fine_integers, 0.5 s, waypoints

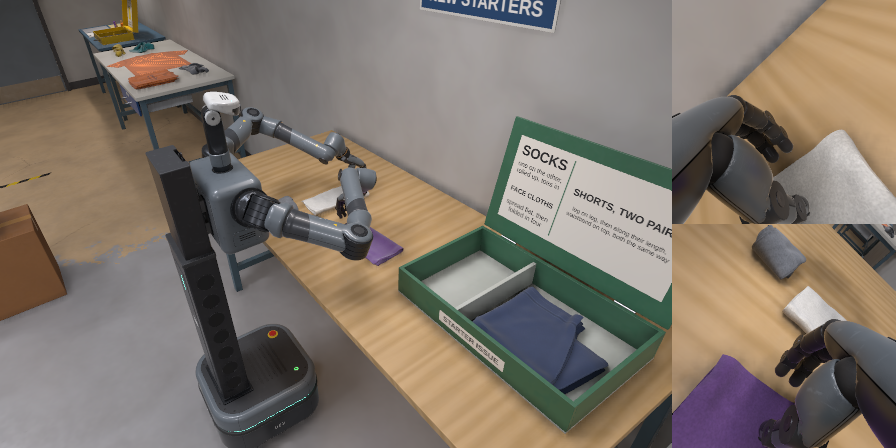R 484 -49 57, 0 -7 -100, -12 99 -7, 47, tips 17 15 124, 26 78 125, 6 78 125, -15 78 121. L 673 173 58, -7 1 -100, -100 6 7, 46, tips 17 -16 124, 26 -78 125, 6 -79 125, -15 -78 121. Base. Camera -311 -1376 1076, 40 72 -56, 85 -52 -6
48449,-4903,5688,1920,-31260,1076,4661,1668,1521,12364,2640,7826,12473,560,7837,12458,-1539,7834,12117,67282,17307,5810,21159,-22549,-890,4626,1696,-1559,12360,2639,-7818,12463,560,-7853,12471,-1541,-7842,12087,0,0,0

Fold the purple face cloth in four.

48366,-4444,5199,1917,-31292,1027,4678,1674,1507,12363,2650,7836,12472,560,7890,12459,-1554,7890,12112,67707,17361,5326,21176,-22543,-873,4610,1688,-1584,12360,2654,-7874,12460,560,-7841,12472,-1548,-7822,12084,-1,-4,-4
